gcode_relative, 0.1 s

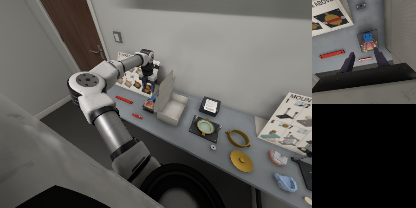R 718 344 170, -1 0 -100, -3 -100 0, 56. Base. Head 28 47. Camera 240 37 628, 60 32 -73, 46 -89 0

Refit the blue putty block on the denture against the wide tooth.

G91 G1 X-1.0 Y0.4 Z1.0
